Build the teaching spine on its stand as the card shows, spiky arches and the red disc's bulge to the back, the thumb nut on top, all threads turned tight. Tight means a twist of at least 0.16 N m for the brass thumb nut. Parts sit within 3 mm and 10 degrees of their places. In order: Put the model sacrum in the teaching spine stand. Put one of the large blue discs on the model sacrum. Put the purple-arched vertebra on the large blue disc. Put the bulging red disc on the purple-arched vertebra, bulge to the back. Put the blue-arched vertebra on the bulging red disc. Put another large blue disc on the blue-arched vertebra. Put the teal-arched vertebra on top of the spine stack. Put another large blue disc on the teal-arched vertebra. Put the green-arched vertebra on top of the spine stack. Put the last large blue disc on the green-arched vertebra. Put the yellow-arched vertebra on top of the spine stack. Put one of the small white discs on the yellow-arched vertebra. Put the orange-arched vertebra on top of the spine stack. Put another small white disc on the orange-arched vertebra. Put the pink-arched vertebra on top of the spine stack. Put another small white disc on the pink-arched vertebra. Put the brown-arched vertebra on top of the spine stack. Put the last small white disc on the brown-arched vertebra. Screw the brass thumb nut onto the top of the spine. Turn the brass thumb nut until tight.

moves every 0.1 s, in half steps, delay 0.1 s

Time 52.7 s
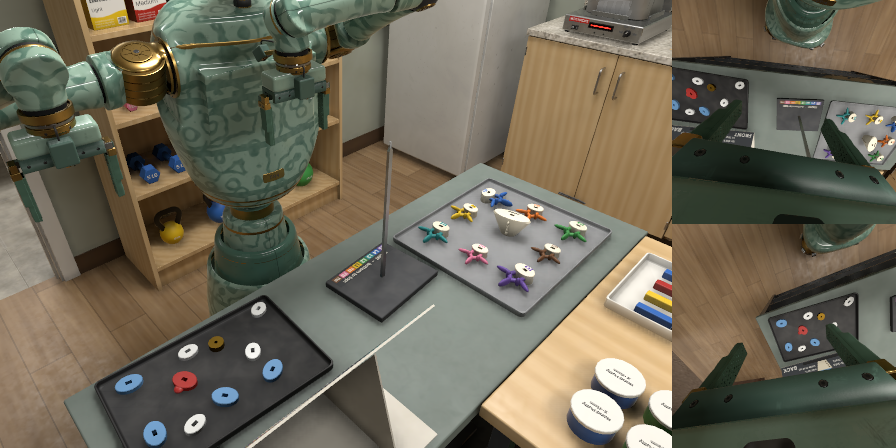C536 R398606413500600500581500558110e340582446 L477606474500600501581500558110e537546514

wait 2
R502500501500502500500
R503502503501504498500
R506504502501506496500
R506504502500508494500
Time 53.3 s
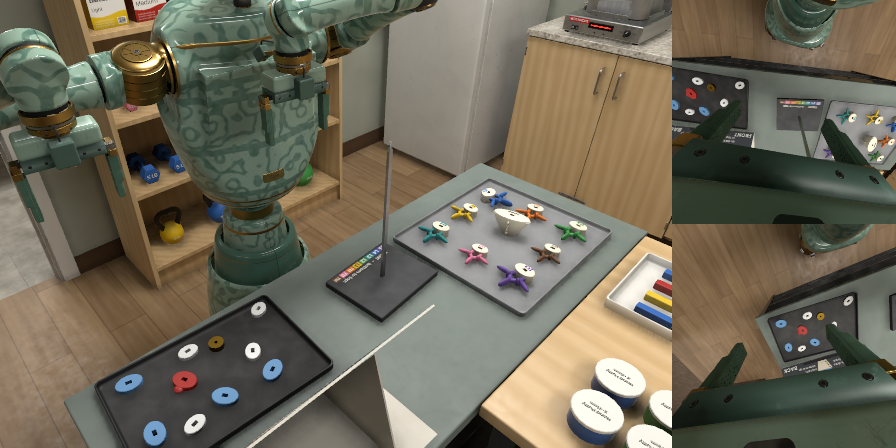C536 R398607413502600501583498556110e340582446 L477607474500600501581500558110e537546514

R509504502500510494500 L500498503
R513506500499512492500
R517508499498514490500
R520508496496516489500
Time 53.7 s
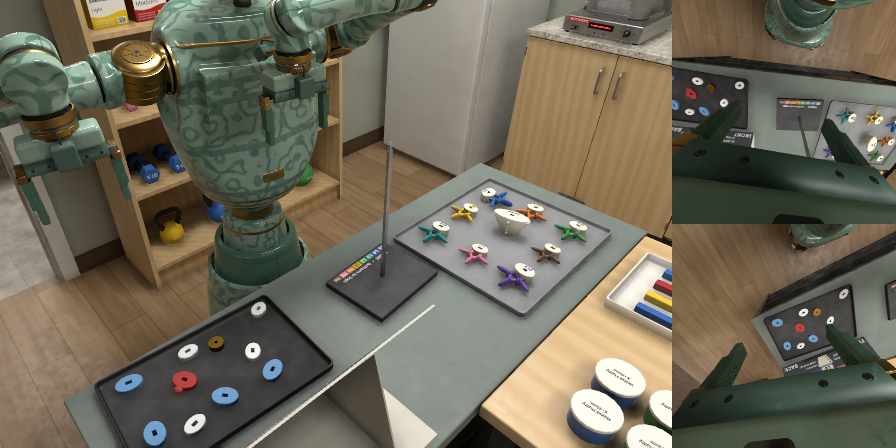C536 R401608413507600499587494549110e339581447 L477606474500600501581500558110e538546514

R524508494494518485500
R527510489494518482500
R530508481490518481500
R532506475487516478500
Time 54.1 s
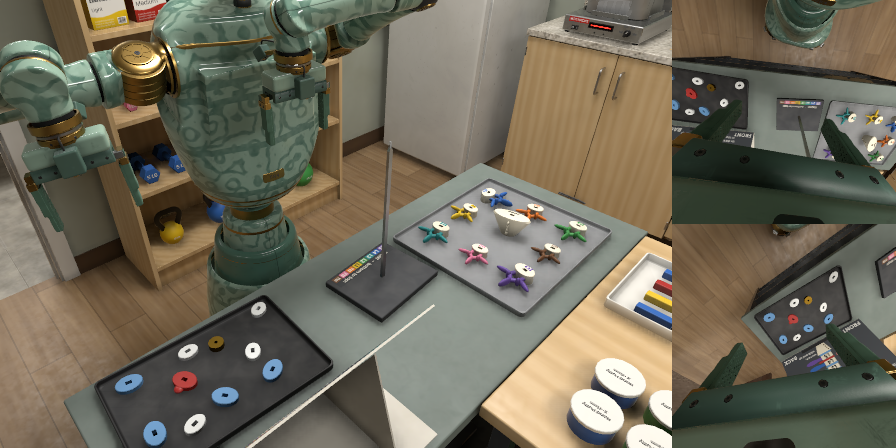C536 R407611411518598493591486538110e337580449 L477606474500600501581500558110e538546514

R534502469482516474500
R537498463478514473500
R538492456475512471500
R537486450471510470500
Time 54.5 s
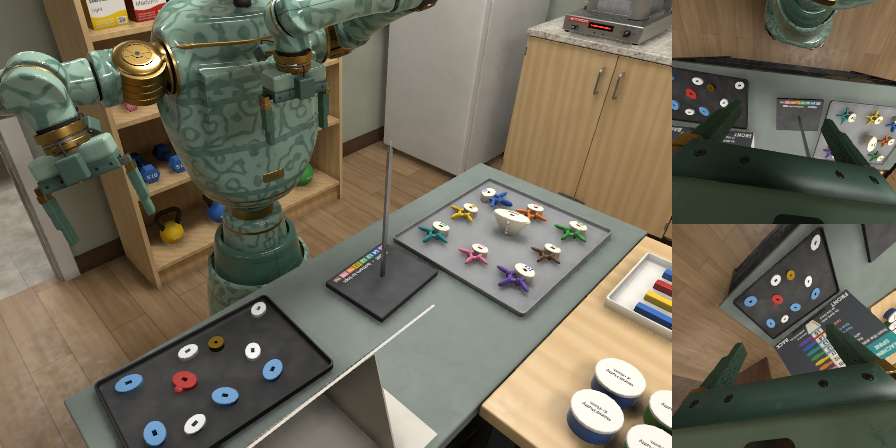C536 R414611403534591477591473531110e335579452 L477606474500600501581500558110e538546514

R537476450466506469500
R537468450461502469500
R537458453456498468500
R536450457453494468500
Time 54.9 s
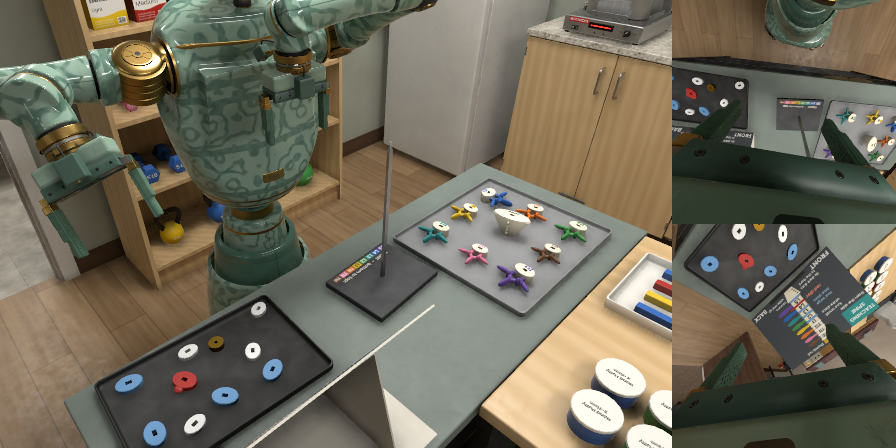C536 R422605392552572455585463538110e333577455 L477606474500600501581500558110e538546514

R537442466451488469500
R535434477448484472500e489480522
R533432492441476476500
R526442501428468492500
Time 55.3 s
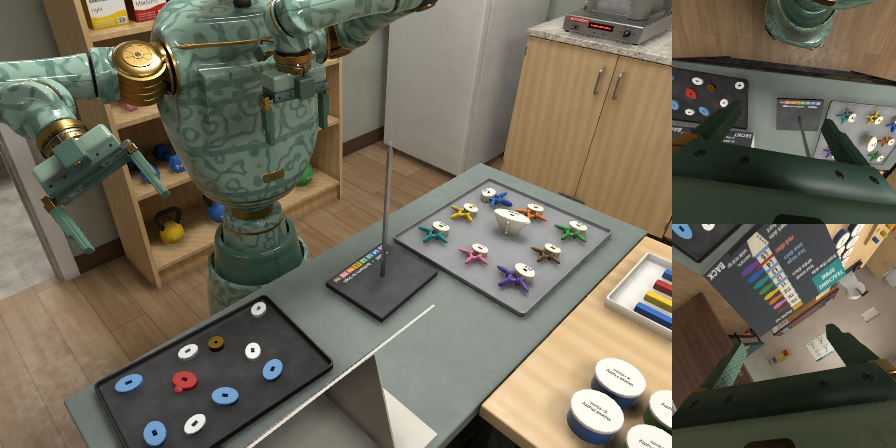C536 R430592387570541441571465561110e330574459 L477606474500600501581500558110e538546514

R509464502411462519500
R492496501399462548500
R480522499395464565500
R477538502397466572500
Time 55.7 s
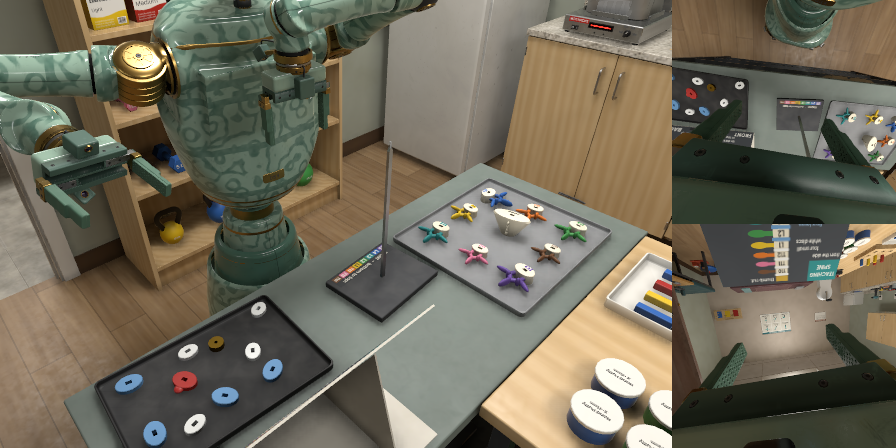C536 R429590387579521442550535580110e329571463 L477606474500600501581500558110e538546514

R476548506400466575500
R476554513403464575500
R476560522409460573500
R475566529414458571500
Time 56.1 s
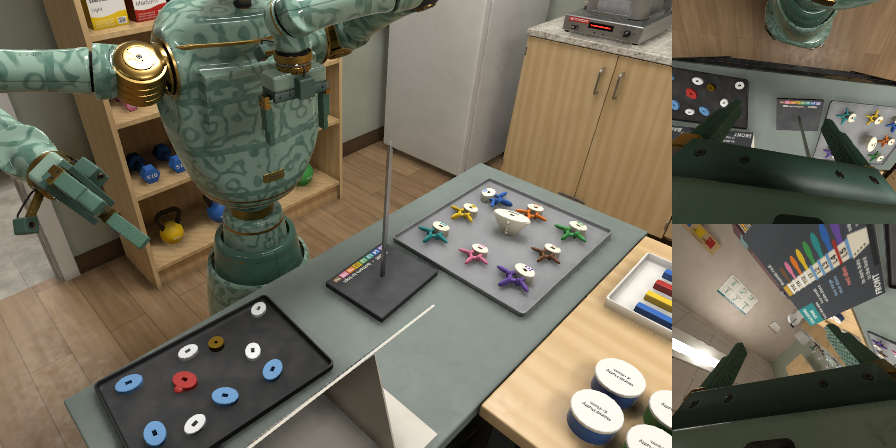C536 R425602390582524448497593537110e327570466 L477606474500600501581500558110e538546514

R472572534418454569500
R469572537425452567500e498484512
R466574540431450562500e499480510
R464574543435448558500e498486509
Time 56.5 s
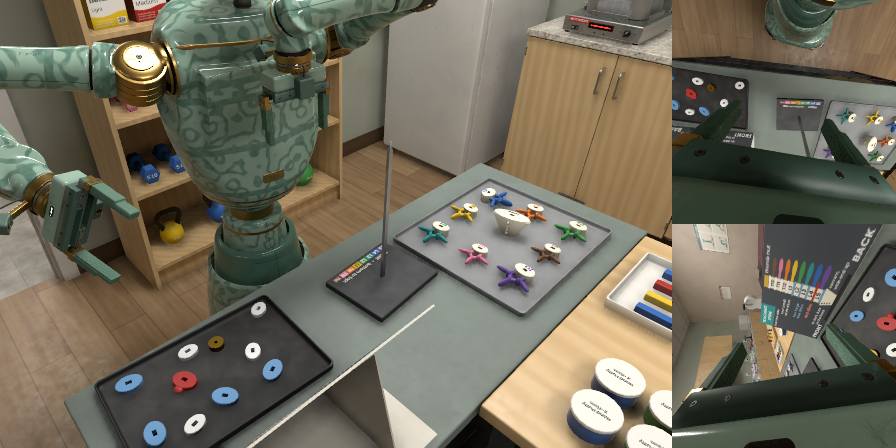C536 R418617397584537460451583474110e327568469 L477606474500600501581500558110e538546514

R462572544441448555500
R458568543447450550500
R457566545456450546500
R457562542461452540500
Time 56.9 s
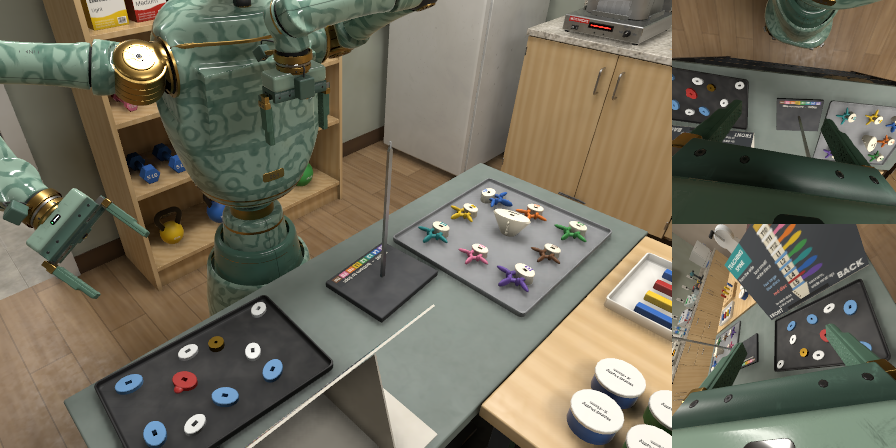C536 R410632407580553473447543427110e326566471 L477606474500600501581500558110e538546514

R459556539467454535500
R460548537471456531500
R463542534477462527500
R464536530481466523500
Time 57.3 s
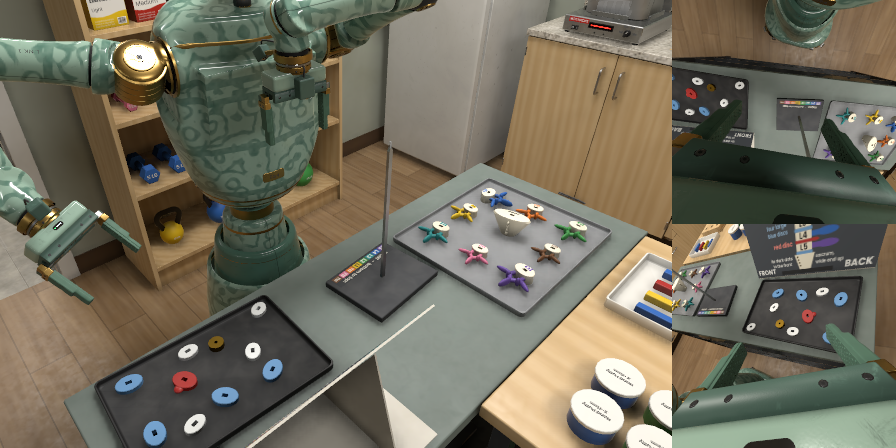C536 R401643414574566483467514407110e326565472 L477606474500600501581500558110e538546514

R468530525484472518500
R475522521487478515500
R483516514492484512500
R488510511496488507500
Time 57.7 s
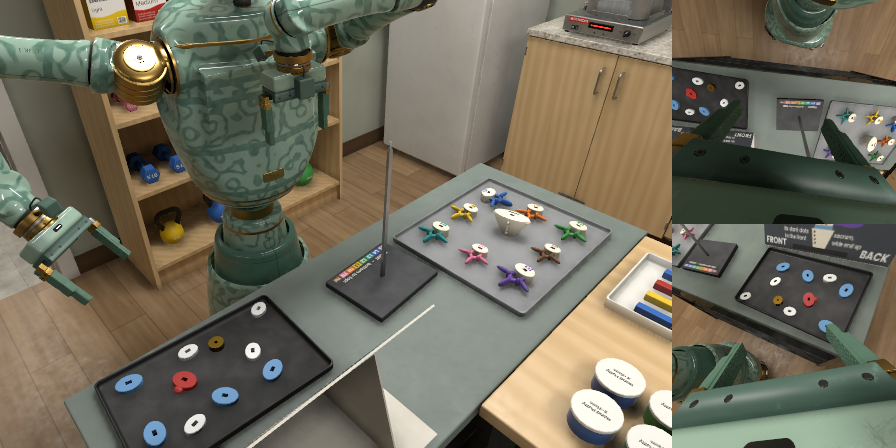C536 R396648419568572489483501402110e326564473 L477606474500600501581500558110e538546514

hold
R499500502
hold
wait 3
B498506495
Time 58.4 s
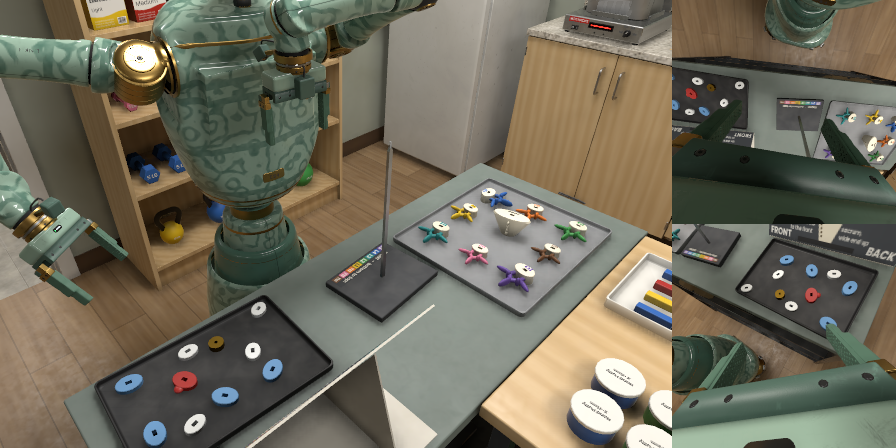C536 R395649419568573490485500401110e326564473 L477606474500600501581500558110e538546514

B494516488
B490528479
B487537472
R502498504499500502500 B485544467
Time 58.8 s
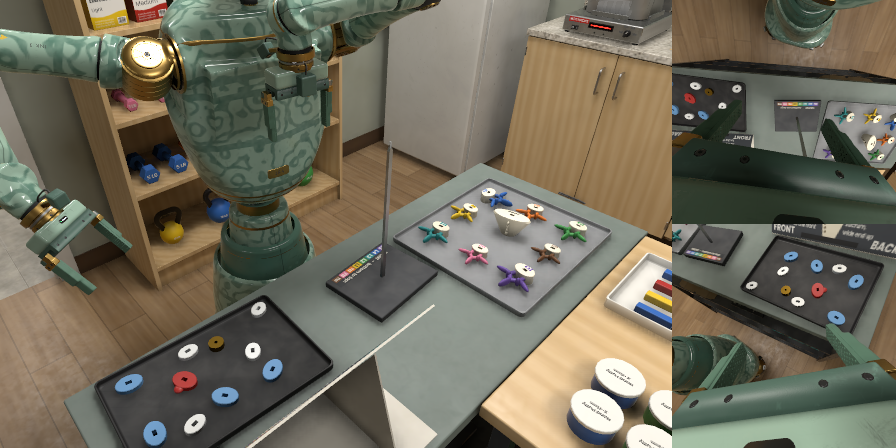C536 R394649431567573486480501402110e328564488 L479606481500600501585500553110e542546517

B484547464
B484548463
B485545466
B486540470
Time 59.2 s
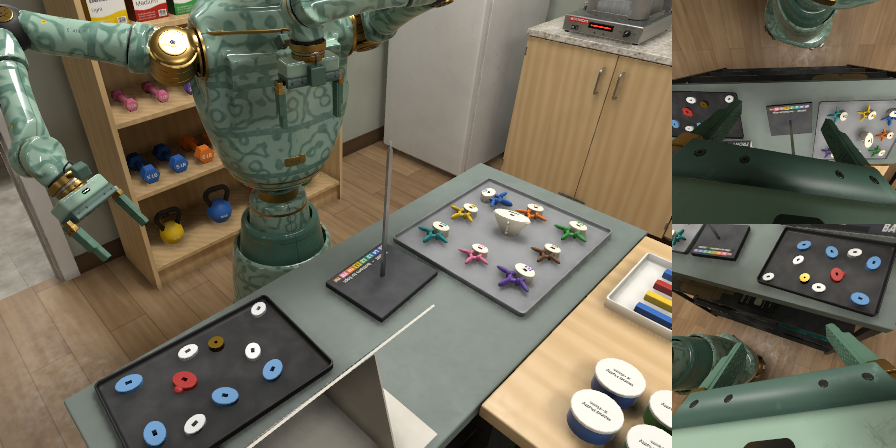C536 R395649452565573479470500405110e335564516 L484606493500600501590500544110e550546523

B489530477
B493520485
hold
hold
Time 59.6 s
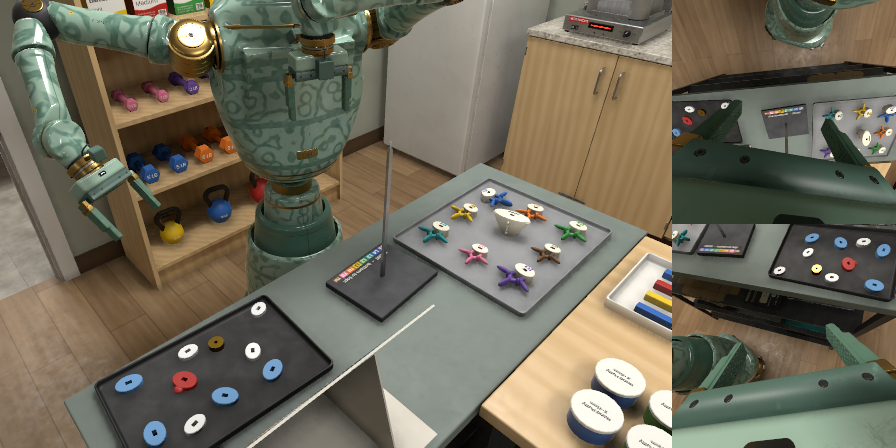C536 R396648462564573476465500406110e339564529 L487606499500600501592500540110e555546525

R498500499
hold
hold
hold
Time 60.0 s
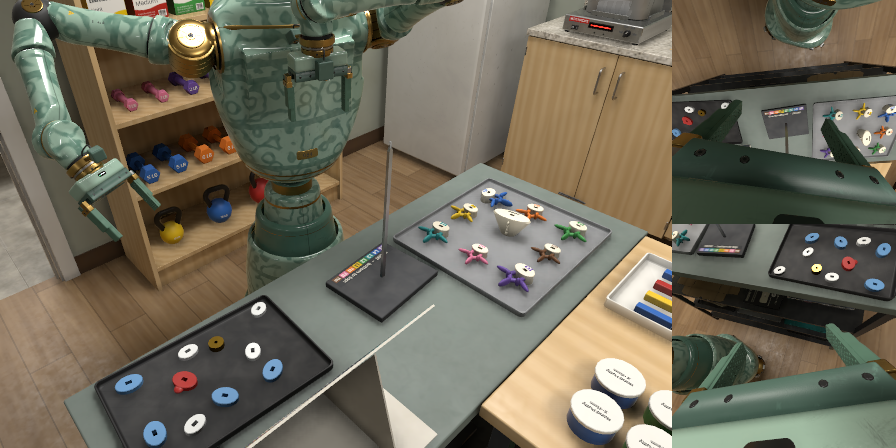C536 R396648462564573476465500406110e339564529 L487606499500600501592500540110e555546525

hold
L500500500
R500508500e502506496 L502508501e501508498
R500524500e506516494 L500524500e504524493
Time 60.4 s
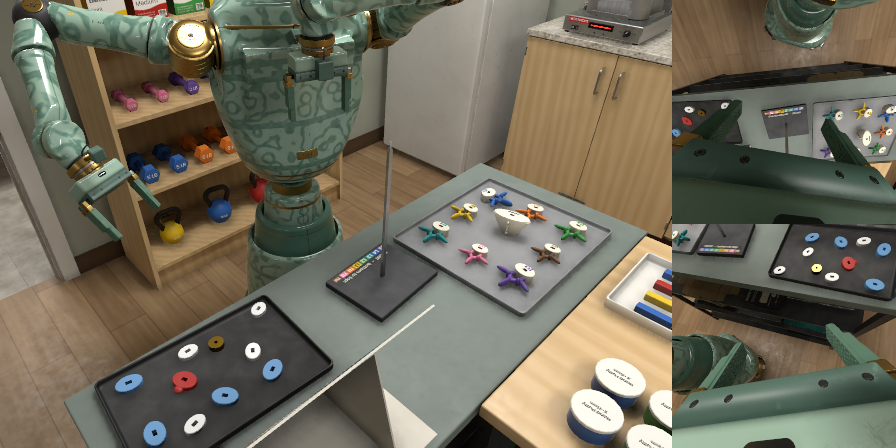C536 R396649462564573476465500406110e339564528 L487607499500600501592500540110e555547525

R500540500e507530492 L501540498502500501500e505540487
R501550498502500501500e507536490 L501550498e506546485
R502554501e507542488 L500554500e507548483
R501550503e507540492 L500550500e505546482
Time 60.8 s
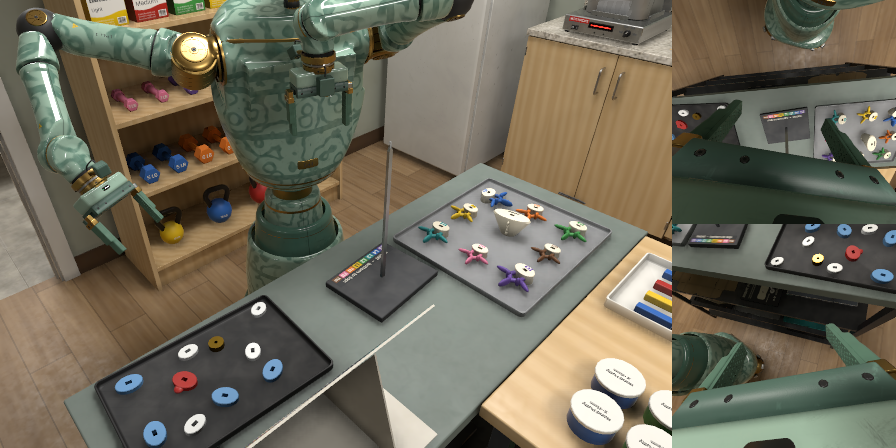C536 R396660462563574477465501406110e341571526 L487618498500600502592500540110e556556522

R500540500e506534497 L500540500e506542485
R500538500e508532498 L501538503e506540485
R501540503e508534498 L502540501e506542485
R501540503e508536498 L500542500e504544484
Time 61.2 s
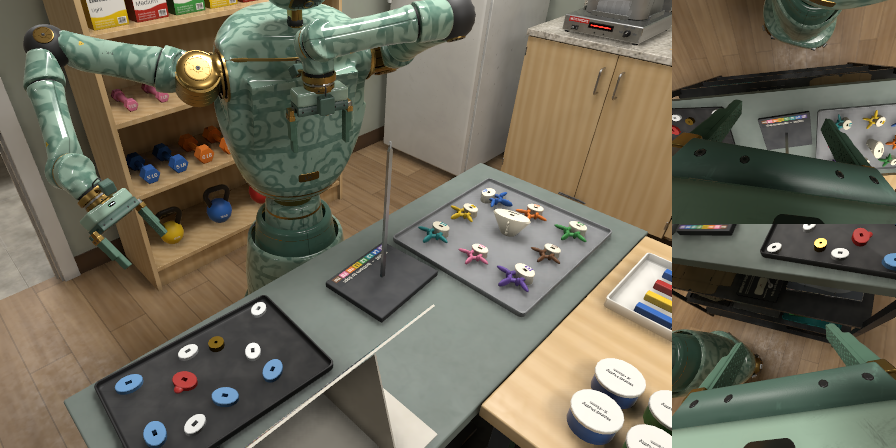C536 R396669462563574477465501406110e342579525 L488626498500600502592500540110e557565519

R500540500e508536498 L499540502e504542484
R500540500e507538499 L498540504e504542484
R501534503e510534503 L499534502e503538486
R501520503498500499500e510524507 L498520504498500499500e501528489
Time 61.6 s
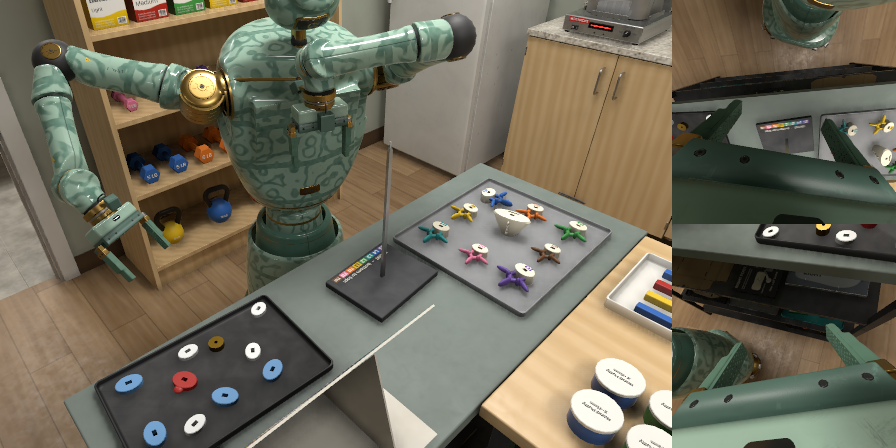C536 R396677462563574477465501406110e344586525 L487635498500600502592500540110e558574515

hold
hold
hold
hold
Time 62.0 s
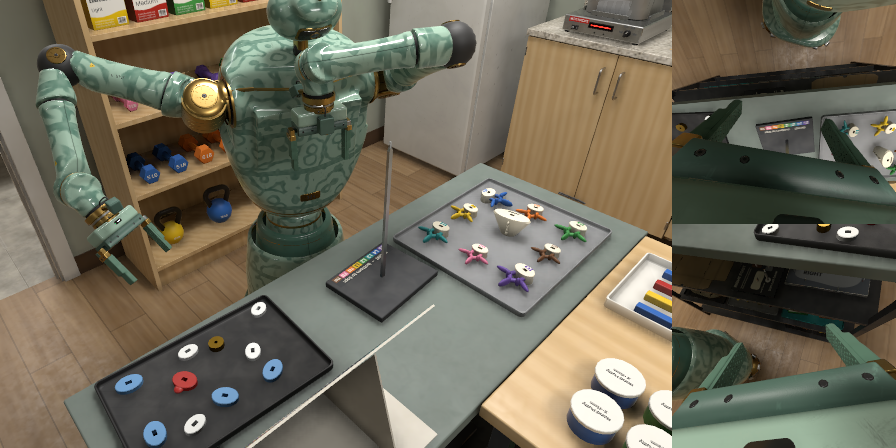C536 R396678462564573476465500406110e345587526 L487635499500600501592500540110e558575515

hold
R519490481500496500460 L527508510505486503497
R541480458498492499460 L556516519508472507500
R563472439499490497460 L581524526513460509500
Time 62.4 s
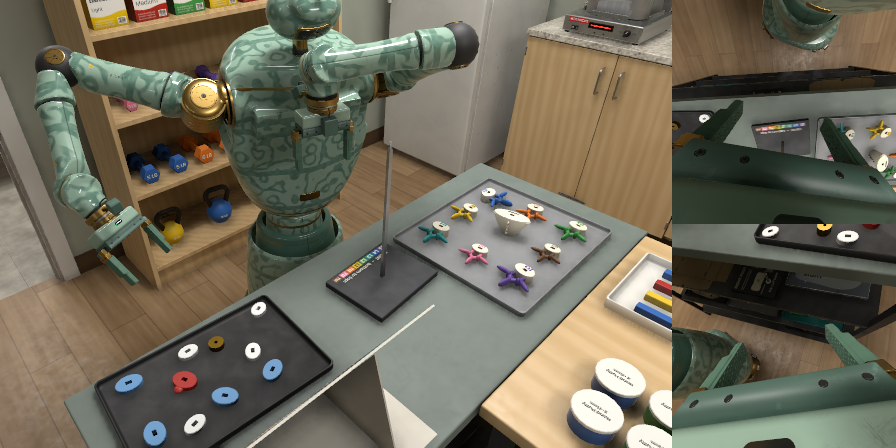C536 R400676458565573478468500405077e345588522 L492637500498600504587500549107e564578517

R574468426499490497486 L593526530515452510500
R581466421501492498500 L598526533516446513500
R586468417500494500500 L602528535515444515500
R590472417 L604528534514444517500
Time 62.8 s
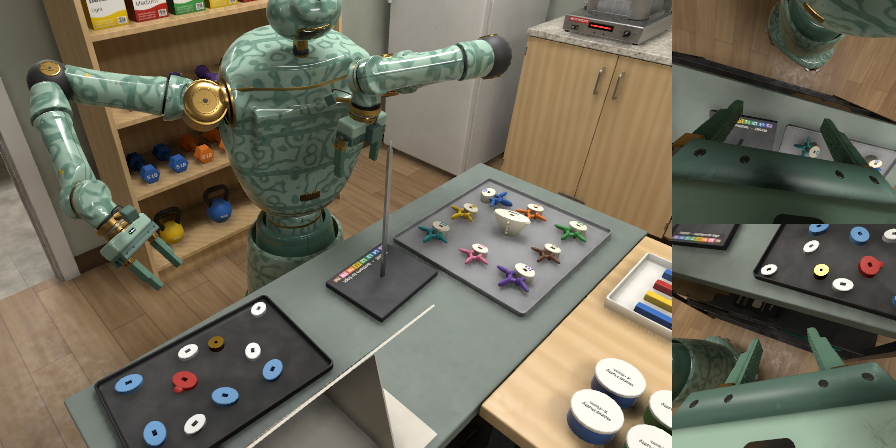C536 R416670441566573483474501403063e347593505 L513643507485598511563501578107e587588531

R596476420e515588422 L604526531512444516500
R595484422499500502500 L604526527509444516500
R590490419499502502500e540682426 L605526521508442518500
R589498416501508503500e571664420 L608526515507442517500
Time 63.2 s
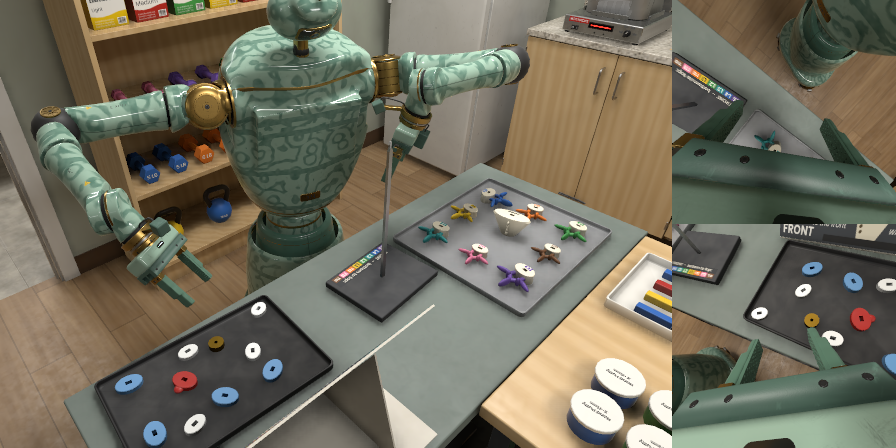C536 R435666425566573483474501403063e352620489 L534648512468594508526501596107e604600558

R598502416e596620411 L611526510504442518500
R597506421498506504500 L614526505499442518500
R591508429497506501500 L614524500498444517500
R576508439 L615520494498444517500
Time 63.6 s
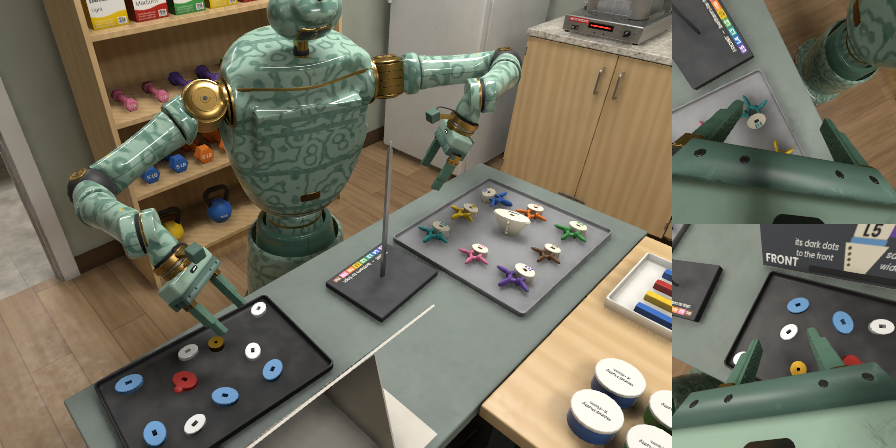C536 R455667408564574481470501405063e372639472 L558654512455589492484500599107e607609585

R560508453496504498500 L613520489496442516500
R535504473 L613518484493442517500
L614512482490444515500
L613508480488446514500
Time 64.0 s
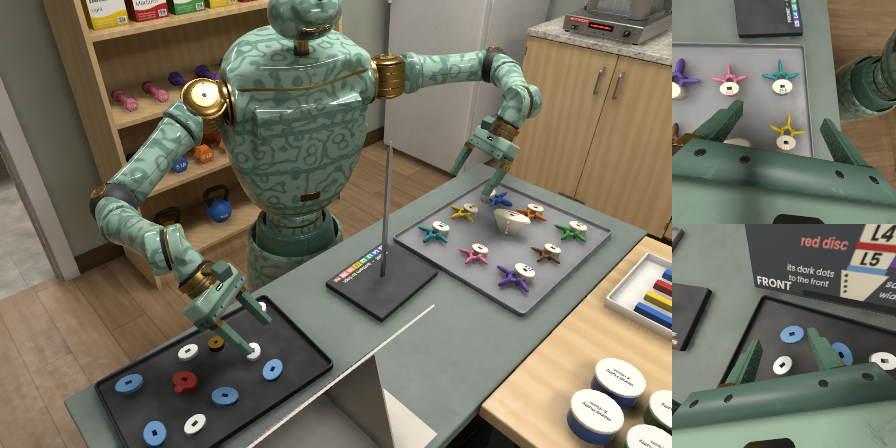C536 R463668401565573479468500405063e380642467 L582658509451582469446500584107e605613599

L605504479486448513500
R500500500 L590502481486454513500
L572498485488464509500
L541496491494480503500
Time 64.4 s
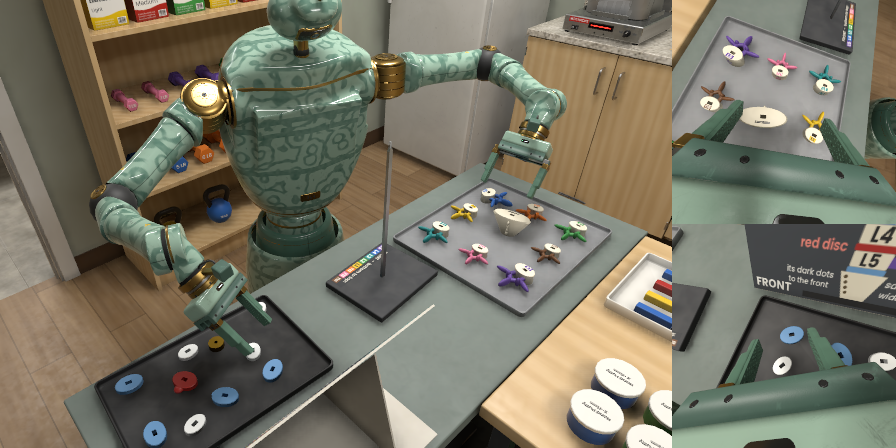C536 R463668401565573478468500405063e380642467 L601658505458574447421499562107e603613604

L515498497
L501498498498498499500
hold
hold
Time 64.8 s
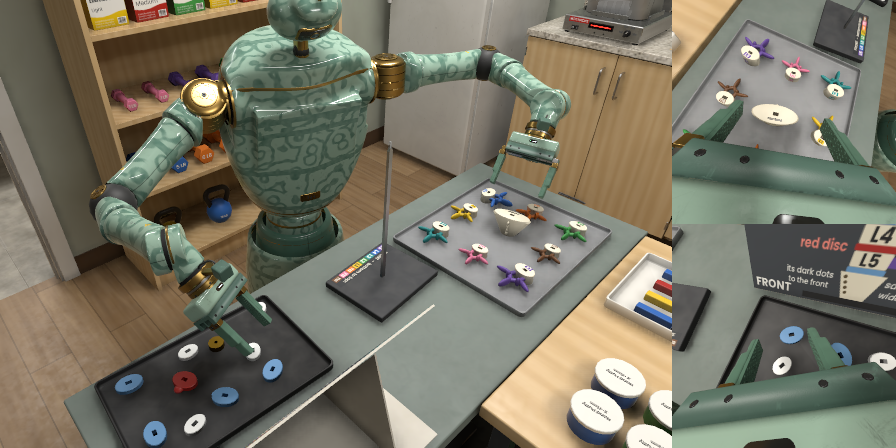C536 R463668401565573478468500405063e380642467 L603658504460573445419500559107e603614604

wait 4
L497498501
hold
hold
hold
L498516492
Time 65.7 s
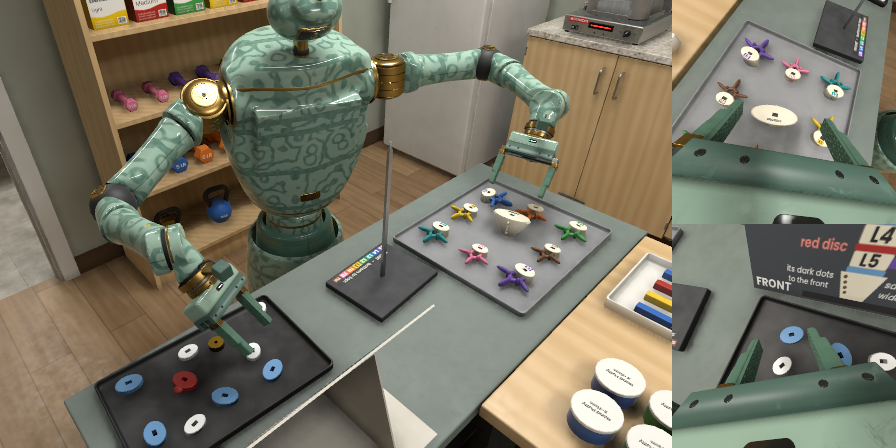C536 R463668401565573478468500405063e380642467 L603658504460573445419500559107e603613604

L496532482
L495546477500502500500
L495550479
L495546484
